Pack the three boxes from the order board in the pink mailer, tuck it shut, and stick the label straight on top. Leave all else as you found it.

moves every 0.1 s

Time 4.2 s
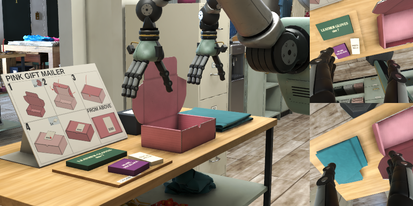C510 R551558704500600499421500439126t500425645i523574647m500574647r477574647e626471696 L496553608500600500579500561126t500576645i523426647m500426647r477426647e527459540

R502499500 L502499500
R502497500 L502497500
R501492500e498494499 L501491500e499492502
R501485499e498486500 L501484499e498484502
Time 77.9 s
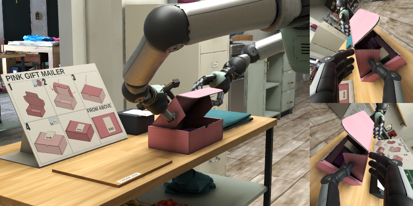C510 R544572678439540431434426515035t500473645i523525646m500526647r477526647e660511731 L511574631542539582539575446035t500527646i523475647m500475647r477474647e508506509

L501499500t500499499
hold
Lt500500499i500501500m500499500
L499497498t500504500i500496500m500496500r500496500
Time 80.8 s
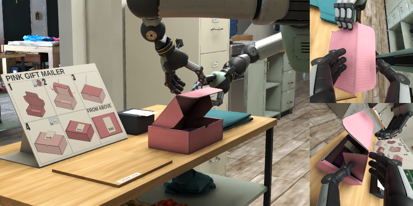C510 R544572678439540431434426515035t500473645i523526647m500526647r477526647e660510731 L529556646553577534578472444076t500548645i523454647m500454647r477454647e497489546

hold
hold
hold
Rt500501500i500496498 L500500498
hold
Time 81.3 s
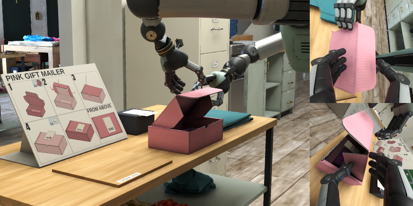C510 R544572678439540431434426516035t500473645i523526647m500526647r477526647e660510731 L529556646553577534578472444076t500548645i523454647m500454647r477454647e497489546

L500499498
hold
hold
L501503502t500498500i500501500m500501500e500499505
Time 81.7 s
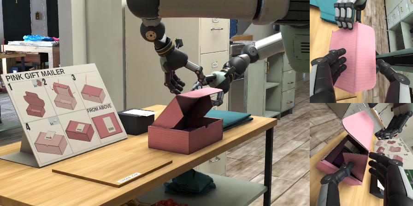C510 R544572678439540431434426515035t500473645i523526646m500526647r477526647e660510731 L529556645553577534578472444076t500548645i523454647m500454647r477454647e498489545

L500508504t500494500i500502500m500503500r500502500e501500508
L499511506t500498500i500501500m500501500r500501500
L499512507501500501500t500495500i500503500m500503500r500503500
Ri500496500 L501511504503500505500t500498500
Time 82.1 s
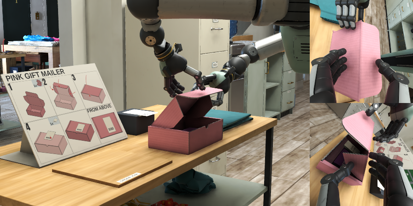C510 R544572678439540431434427515035t500473645i523526646m500526647r477526647e660511731 L528561648553577535578472443071t500545645i523456647m500456647r477455647e497490549

L503509501505500508500i500501500m500501500r500501500
Ri500496500 L503506499507500511500t500494500i500503500m500503500r500503500
R501499499t500499501i500498500m500502500r500502500 L503505498509500512500t500492500i500504500m500504500r500504500
R502498501t500496501i500502500m500504500r500504500 L502505498508500511500t500489499i500506499m500506499r500506499
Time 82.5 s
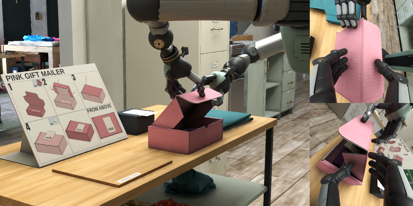C510 R544572678439540431434426515036t500472645i523525647m500526647r477526647e660511731 L529565649541581542580490441065t500541645i523459647m500459647r477458647e498492544

R503498503t500495500i500503499r500504500 L502505498508500511500t500488498i500506499m500506499r500506499
R503497505t500495500i500504499 L501504499508500510500t500490499i500506500m500506500r500506500
R504497506t500498500i500502500m500500499r500499500 L501504499508500509500t500495500i500503500m500503500r500503500
R506496509t500496500i500505501m500503500r500503500 L501504499508500509500i500502500m500503500r500504500e501502490
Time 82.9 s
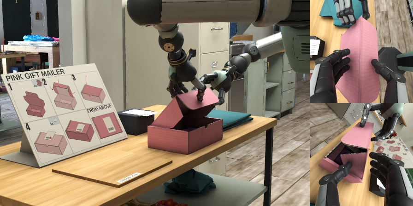C510 R546571681439540431434426515044t500468645i523528646m500529647r477529647e662510731 L529566649529581551580509441051t500534644i523465646m500465646r477463646e498494539

R508495512 L501505499508500510500
R510495515t500498500i500503500r500503500 L501505499508500510500t500497500
R510495516 L501505499509500509500i500501500
R509495515t500501500 L500505500510501509500t500496500i500503500m500503500r500503500
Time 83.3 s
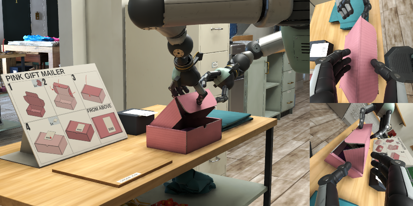C510 R550569687439540432434426515048t500466645i523531647m500532647r477532647e666507731 L529568649517578561577528443048t500532644i523466646m500467646r477465646e499496534

R509495513 L500505499511501510500r500504500
R509496511 L501506498512501510500t500496500i500503500
R508497510 L502507497512501510500t500496500i500503500m500503500r500504500
R505497507 L504508496512501510500i500503500
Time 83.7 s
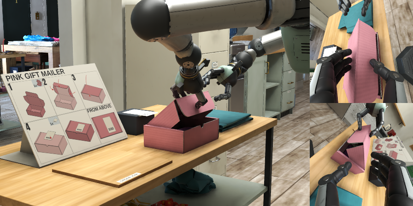C510 R553568693439540432434426515048t500466645i523532647m500532647r477532647e669506730 L529571648507569572570548447042t500529644i523469646m500470646r477468646e501502526

R503498504 L505510496512501509500
L505510496511501507500t500496500i500503500m500503500r500504500e508517484
Re496497502 L503508496509501506500t500495499i500503500m500503500r500505499
Lt500494499i500503500m500503500r500506499
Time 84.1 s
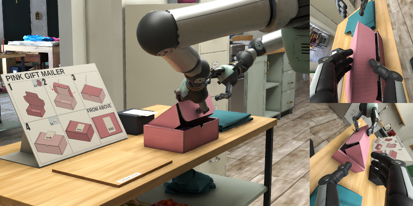C510 R554568694439540431434426515048t500466645i523532647m500532647r477532647e670505731 L531574647501558582563563454038t500528644i523472646m500472646r477468647e504509519

L501502499t500493499i500503500m500504500r500507499
Lt500492498i500503499m500505499r500508499
Lt500491498i500503499m500505499r500508499
Lt500491498i500504500m500506499r500509499
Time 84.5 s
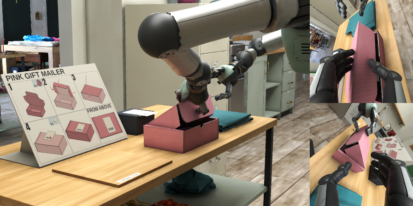C510 R554567694439540431434426515048t500466645i523532647m500532647r477532647e670504731 L531575647501557582562564455034t500525644i523475646m500473646r477469647e505510519

Li500503500
Lt500492498i500503500m500506499r500510498
Lm500506499r500510498
Li500502500
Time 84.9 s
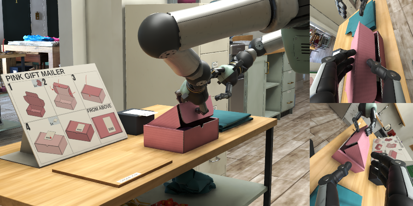C510 R554567694439540431434426515048t500466645i523532647m500532647r477532647e670504731 L531575647501557582562564455029t500522644i523478646m500475646r477471647e505510519

Lt500494499
L501501499501500501500t500496499i500500501m500504499r500508499
L502504498503500503500t500497500i500499500m500503500r500506499
L503507497504500505500t500499500i500498500m500502500
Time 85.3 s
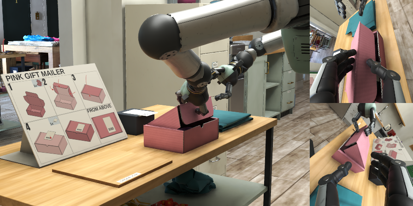C510 R554567694439540431434426515048t500466645i523532647m500532647r477532647e670504731 L531575647500556583561565455028t500522644i523479646m500476646r477472647e505511518

L504510497506499507500t500500501i500498500m500501500r500505499
L504512497507499509500i500498500r500504499
L504513497506499508500t500501500i500498500m500499500
L503511498504499505500r500502500
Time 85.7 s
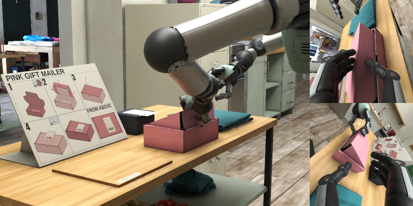C510 R554567694439540431434426515048t500466645i523532647m500532647r477532647e670504731 L533581645494549587553576461029t500523645i523477646m500476647r477472647e508519516

L501507499500499501500i500501500m500501500r500501500
L500502500495500496500i500501500m500501500r500499500
L500499501491500491500i500501500m500499500
L500498501488500488500m500499500
